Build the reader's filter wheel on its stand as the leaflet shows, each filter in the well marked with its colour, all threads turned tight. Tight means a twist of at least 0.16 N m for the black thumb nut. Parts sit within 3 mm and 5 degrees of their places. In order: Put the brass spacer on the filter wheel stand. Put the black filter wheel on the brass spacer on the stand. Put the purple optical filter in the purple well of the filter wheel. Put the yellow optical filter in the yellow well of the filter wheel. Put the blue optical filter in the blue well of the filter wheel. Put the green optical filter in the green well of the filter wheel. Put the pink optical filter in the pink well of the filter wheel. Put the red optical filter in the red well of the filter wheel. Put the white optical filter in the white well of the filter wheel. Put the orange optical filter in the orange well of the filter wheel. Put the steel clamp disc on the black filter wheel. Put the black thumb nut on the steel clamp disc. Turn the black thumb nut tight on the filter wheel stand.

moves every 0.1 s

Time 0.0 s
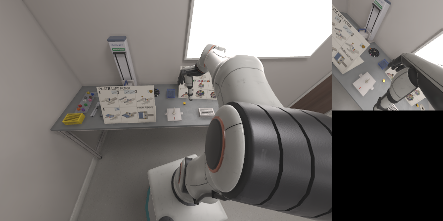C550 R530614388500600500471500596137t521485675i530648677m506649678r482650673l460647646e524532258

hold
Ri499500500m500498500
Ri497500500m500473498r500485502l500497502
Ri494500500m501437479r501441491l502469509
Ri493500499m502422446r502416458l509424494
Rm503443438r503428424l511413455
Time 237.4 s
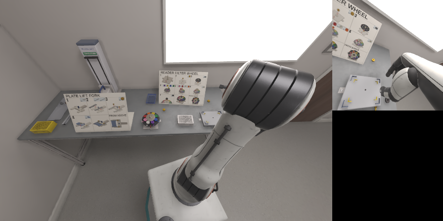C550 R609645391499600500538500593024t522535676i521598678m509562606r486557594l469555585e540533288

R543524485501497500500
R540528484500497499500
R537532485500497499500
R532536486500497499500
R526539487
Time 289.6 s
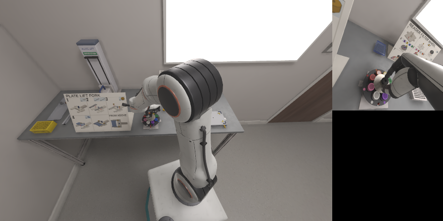C549 R471669386501600500533500594012t520543677i523589679m510563599r486559588l470557579e512534293

Rt501496500i499504500
Rt497497500i503503500
Rt490500500i510500500
Rt484505500i516495500
Rt484509500i516491500
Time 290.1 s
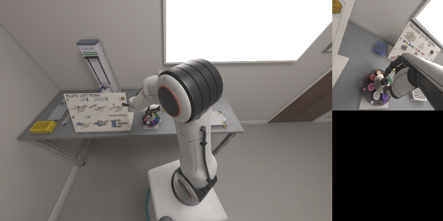C549 R471669386500600500533500594013t508542678i535589679m510563599r486559588l470557579e512534293

Rt490510499i509491499
Rt499510499i501491499
Rt506510499i495491498
Rt508509499i494491498
Rt508504500i495494498
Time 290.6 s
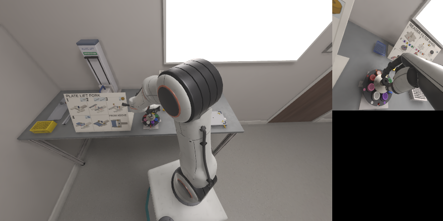C549 R471669386500600500533500594000t504552677i539581679m510563599r486559588l470557579e512534293

Rt508503500i495494498
Rt509503500i494495498
Rt511503499i493495497
Rt512503499i492495497
Rt513505498i492494497
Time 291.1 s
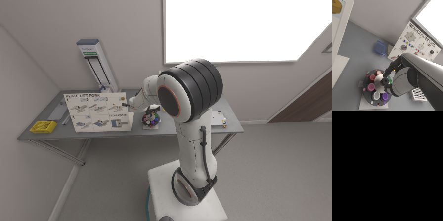C549 R471669386500600500533500594007t509547677i532586679m510563599r486559588l470557579e512534293

Rt513506498i493493497
Rt511508498i494492497
Rt509509498
Rt504498500i498501500
Rt502495500i500504500
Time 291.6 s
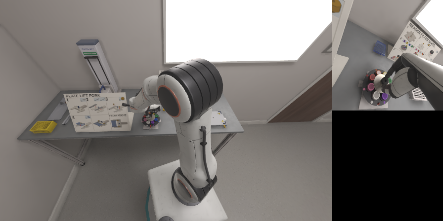C549 R471669386501600500533500594013t520542677i522589679m510563599r486559588l470557579e512534293

Rt500496500i502504500
Rt493499500i507501500
Rt486504500i513497500
Rt483508500i516492500
Rt487509499i512491499
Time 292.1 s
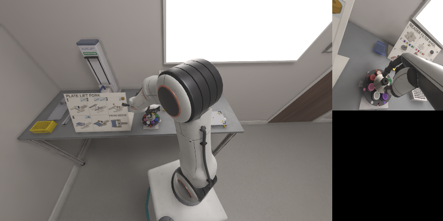C549 R471669386500600500533500594010t505544678i538587679m510563599r486559588l470557579e512534293

Rt496509499i505491499
Rt504510499i498491498
Rt508510499i494490498
R501500499t508505500i494493498
Rt508504500
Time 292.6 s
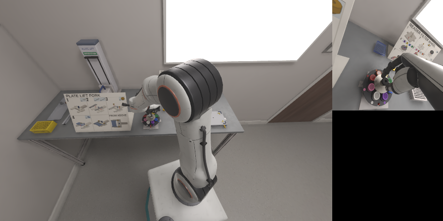C549 R471669386500600500533500594000t504552677i539582679m510563599r486559588l470557579e512534293

Rt509503500i494494498
Rt510504499i494494497
Rt511504498i492494497
Rt511504498i492494497
Rt512505498i492493497
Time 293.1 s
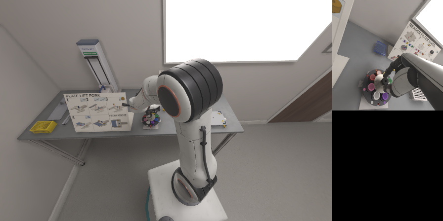C549 R471669386500600500533500594009t514546677i529587679m510563599r486559588l470557579e512534293

Rt511507498i493492497
Rt509508498i495491497
Rt504499500i497500500
Rt502496500i499503500
Rt500495500i500504500
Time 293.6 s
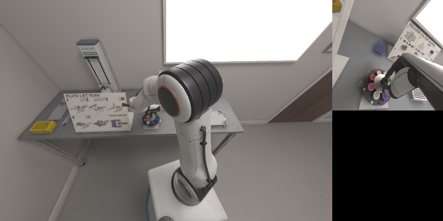C549 R471669386501600500533500594014t521541677i522590679m510563599r486559588l470557579e512534293

Rt496497500i505503500
Rt488501500i511499500
Rt483507500i516494500
Rt484510500i515491500
Rt492510499i507491499
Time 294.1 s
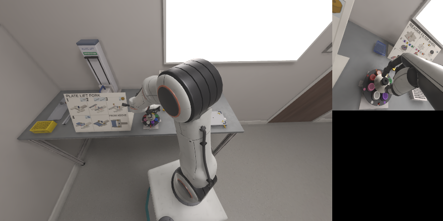C549 R471669386500600500533500594007t502546678i541585679m510563599r486559588l470557579e512534293

Rt501510499i499491498
Rt507510499i494491498
Rt509506500
Rt508504500
Rt508503500i495494498
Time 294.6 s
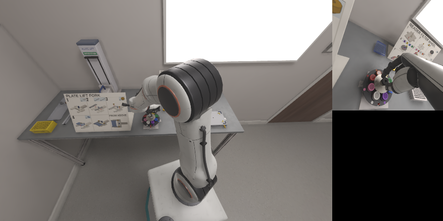C549 R471669386500600500533500594000t506552677i538582679m510563599r486559588l470557579e512534293

Rt509502499i494495497
Rt511502499i493495497
Rt512503498i492495497
Rt512505498i492494497
Rt512506498i492493497
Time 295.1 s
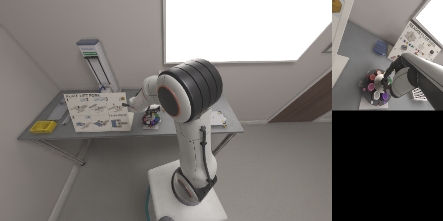C549 R471669386501600500533500594010t514545677i528587679m510563599r486559588l470557579e512534293

Rt511508498
Rt506500500i496500500
Rt503498500i498502500
Rt502496500i499504500
Rt499497500i502503500
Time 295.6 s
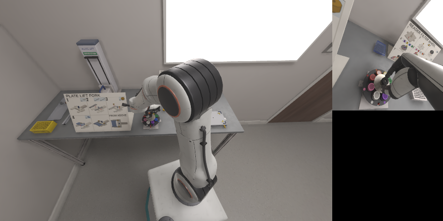C549 R471669386500600500533500594016t521540677i522591678m510563599r486559588l470557579e512534293

Rt492499500i509500500
Rt485504500i515496500
Rt483509500i516492500
Rt489510500i511491500
Rt498510499i503491499
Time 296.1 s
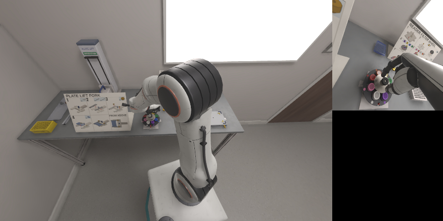C549 R471669386500600500533500594004t502548678i541584679m510563599r486559588l470557579e512534293

Rt505510499i496490498
Rt508509499i494490497
Rt508505500i495492498
Rt509504500i495493498
Rt510503499i494494497
